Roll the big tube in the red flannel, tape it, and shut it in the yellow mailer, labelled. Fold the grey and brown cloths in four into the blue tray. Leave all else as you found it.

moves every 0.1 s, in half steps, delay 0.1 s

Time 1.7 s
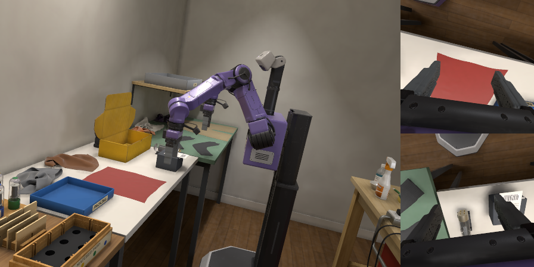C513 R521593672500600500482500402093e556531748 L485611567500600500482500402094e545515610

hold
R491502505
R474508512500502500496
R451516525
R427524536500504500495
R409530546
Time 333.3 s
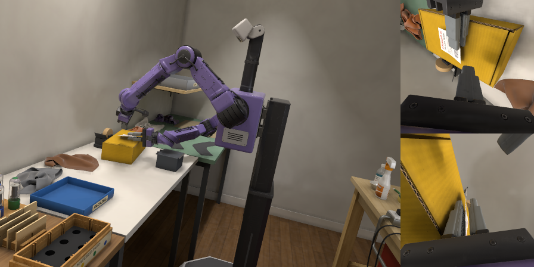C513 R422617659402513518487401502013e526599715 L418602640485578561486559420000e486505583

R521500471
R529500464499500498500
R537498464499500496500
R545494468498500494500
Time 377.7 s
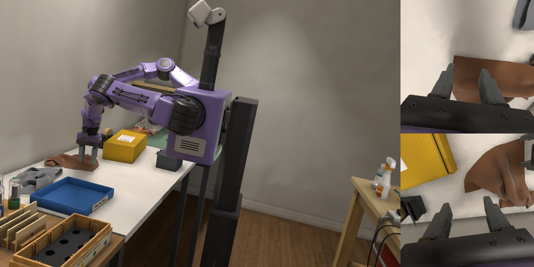C513 R383609631500600500482500402058e458523651 L392636590500600500401500511045e423543521

L499548502
L499542502
L498532501
L500520500
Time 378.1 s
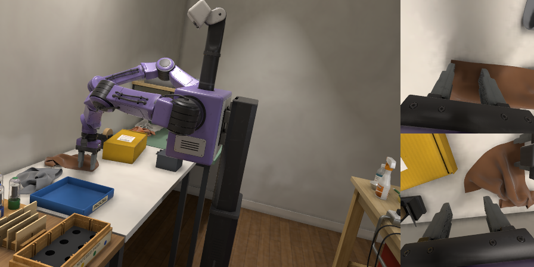C513 R383609631500600500482500402058e458523651 L392644590500600500401500511045e424549523

hold
L502504499498500501497
L500504500498500501496
hold
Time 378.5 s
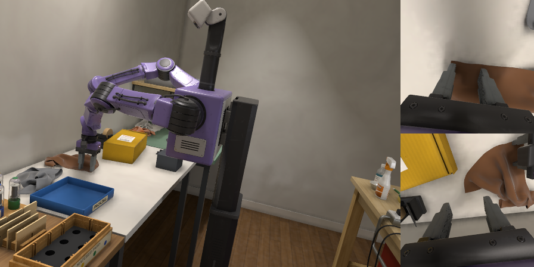C513 R383609631500600500482500402058e458523651 L392645590500600500401500511041e424550524

L500504500500500500497
hold
L500504500500500500494
hold
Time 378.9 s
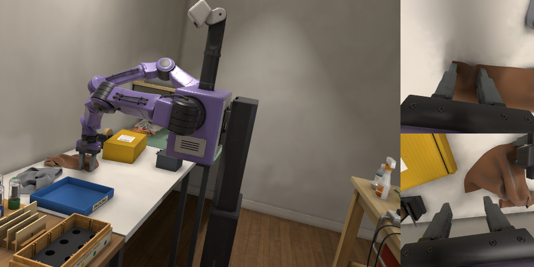C513 R383609631500600500482500402058e458523651 L392645590500600500401500511032e424550524

L499504498500500500496
hold
L499504498500500500494
hold
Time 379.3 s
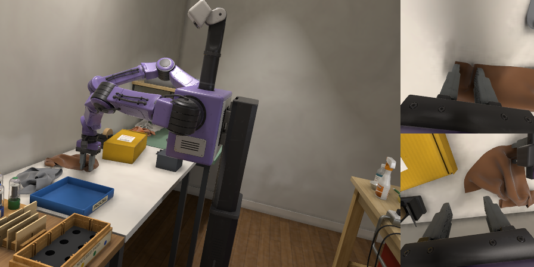C513 R383609631500600500482500402058e458523651 L392645590500600500401500511023e424550524

L499504498500500500495
hold
L499504498500500500495
hold
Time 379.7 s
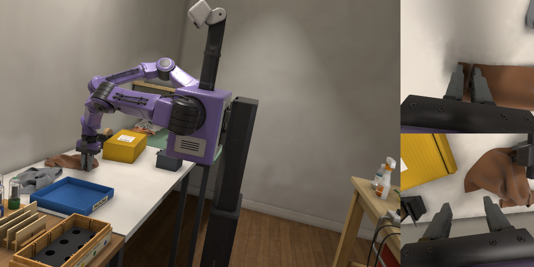C513 R383609631500600500482500402058e458523651 L392645590500600500401500511013e424550524

L500504500500500500495
hold
L500504500500500500497
hold
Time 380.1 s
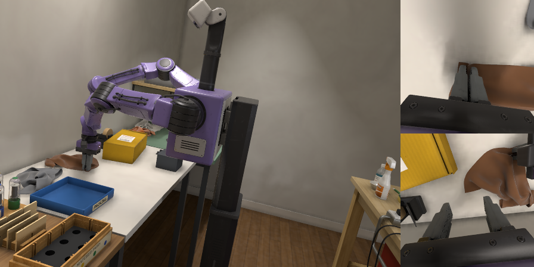C513 R383609631500600500482500402058e458523651 L392645590500600500401500511003e424550524

L501504498500500500497
hold
hold
L500504500500500500504
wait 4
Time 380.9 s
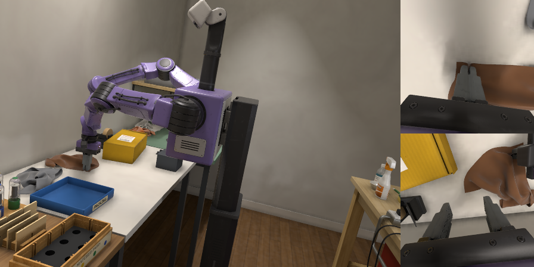C513 R383609631500600500482500402058e458523651 L392645590500600500401500511002e424550524

hold
L503496497
L507486494500496500500
L511472488500490500500e492472481
L517462480500484500500e491458471
L524460470499476498500e492448467
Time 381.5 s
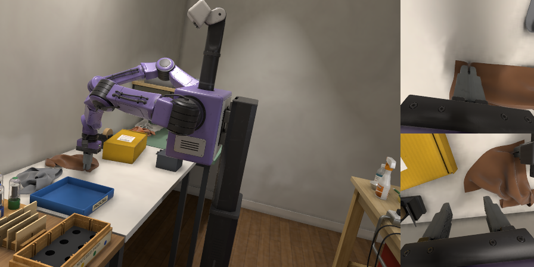C513 R383609631500600500482500402058e458523651 L393643589500600500400500508002e424548523

L530464460499470498500e492444461
L534470454499466498500
L536474452499464498500
L535476450500464500500
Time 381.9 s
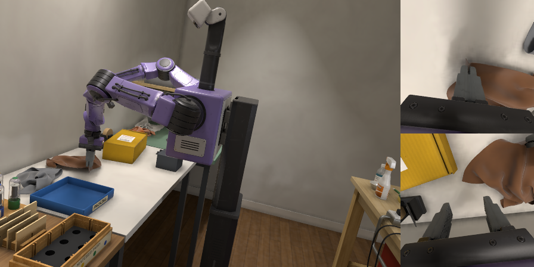C513 R383609631500600500482500402058e458522651 L397637584500600500400500493002e423540517

L534476452499464498500
L529478458498468499500
L523482466498474499500
L517488478
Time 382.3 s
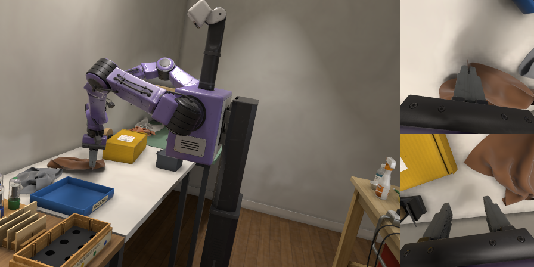C513 R383609631500600500482500402058e458522651 L402634577500600500403500475002e423531512

L509494489500492500500
hold
hold
hold
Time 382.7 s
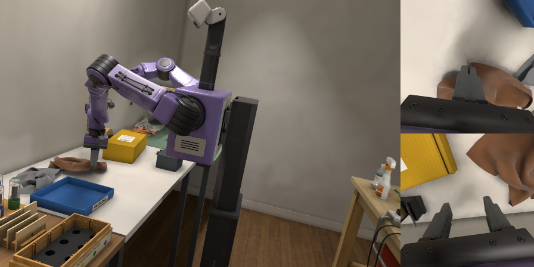C513 R383609631500600500482500402058e458522651 L404633575500600500405500470002e424527510

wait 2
R509500495500506500500 L503500495500498500500
R518502490500514500497 L507500489500496500500
R532502480500526500500 L514502483500492500500
R542504473500534500500e518472505 L520502477500490500500e502488485
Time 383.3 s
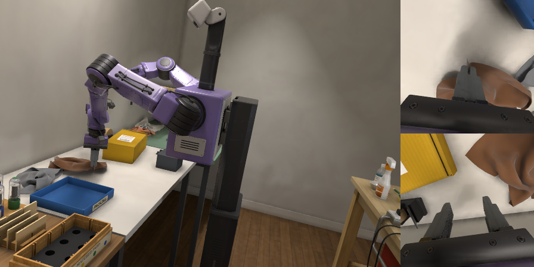C513 R385609630500600500479500402055e459522651 L404633574500600500405500469002e424527510

R549504469500540500500 L524502474500490500500
R553506468500542500495 L525502472500490500500
R553504468500544500500 L523502472500490500500
R553504468500544500500 L523502472499488498500
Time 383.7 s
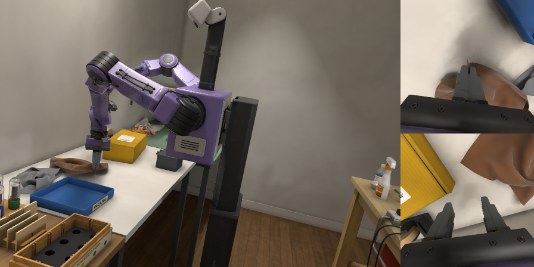C513 R392610626500600500459500409050e462517651 L407633570500600500407500464002e424525508

R553504468500544500500 L523502470499488498500
R555506467499544498495 L524502470499488498500
R555506467499542498500e516466485 L525502472500490500500
R553506468498542499500e516468485 L525502472500490500500
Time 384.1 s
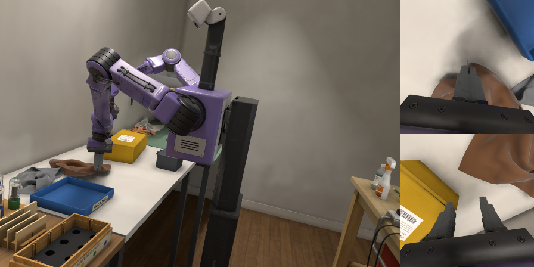C513 R400611621500600500439500421045e464511649 L411633566500600500409500458002e425522506

R546504474500536500500e515472487 L520502475500492500500
R537504478500530500500e513478486 L515502481500492500500
Re507486489 L511502488
R512500492500510500500
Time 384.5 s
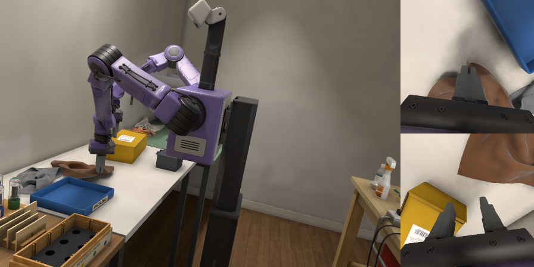C513 R407612617500600500425500434045e467506647 L414634562500600500411500454002e426519504

hold
R502500499
R500500500
hold
R499502498
R501510496500506500500
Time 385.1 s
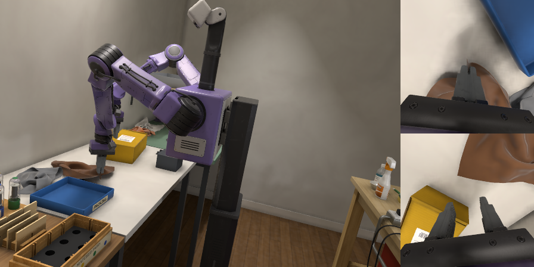C513 R408612616500600500423500436045e467505646 L415634562500600500412500453002e426519504

R502522493500512500500
R505540488500522500500
R507556481500530500500
R508566479500534500500
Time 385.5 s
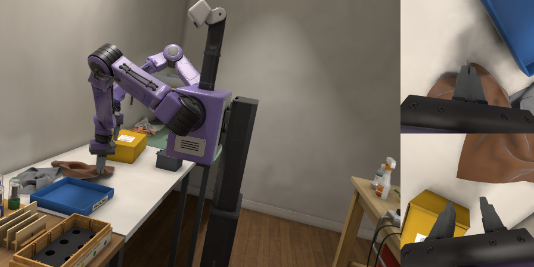C513 R408615615500600500419500441045e466506644 L415634562500600500412500453002e426519504

R508570477500538500500
R508572477500538500500e464526463
R508572479500538500500
R508574479498536501500
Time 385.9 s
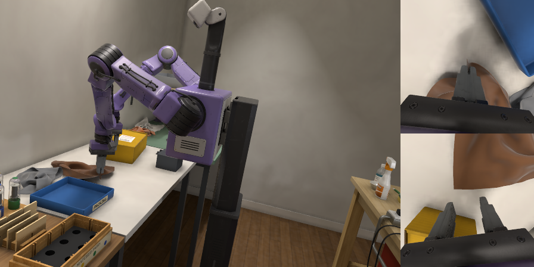C513 R409626611500600501409501458045e460508638 L415634562500600500412500453002e426519504

R509572481498532501500
R508574483
R505572488501512502500
R504564493
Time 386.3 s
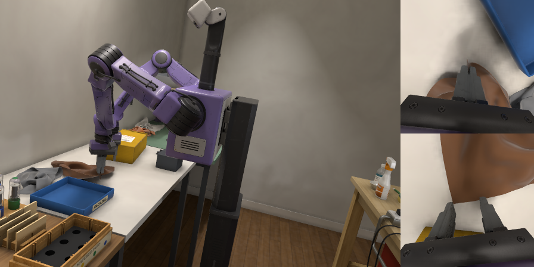C513 R411637608501600500404501473045e455514632 L415634562500600500412500453002e426519504

R501550496
R501532498
hold
hold
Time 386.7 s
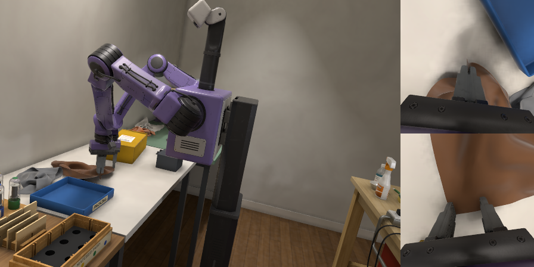C513 R411645608500600500403500475045e451519629 L415634562500600500412500453002e426519504

R502504499500500500494
hold
hold
R500504500500500500497
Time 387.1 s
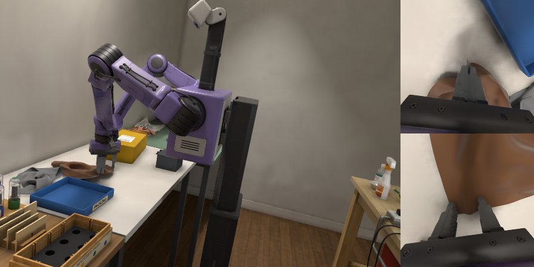C513 R411645608500600500403500475039e451519628 L415634562500600500412500453002e426519504

hold
hold
R500504500500498500496
hold
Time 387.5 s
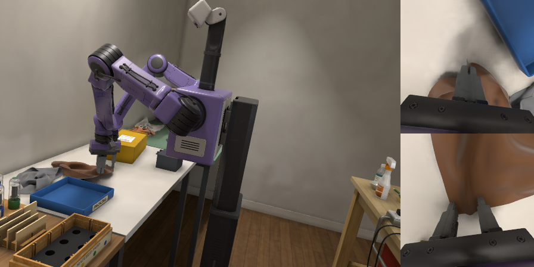C513 R411645608500600500403500475032e451519628 L415634562500600500412500453002e426519504

R500504500500500500495
hold
R500504500500500500494
hold
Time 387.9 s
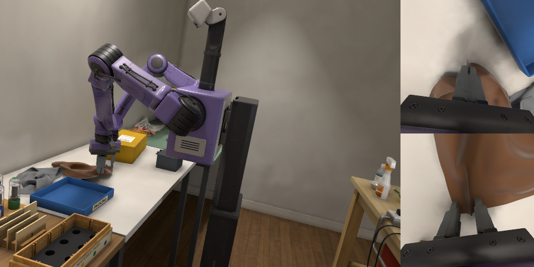C513 R411645608500600500403500475022e451519628 L415634562500600500412500453002e426519504

R500504500500500500496
hold
R501504502500500500494
hold
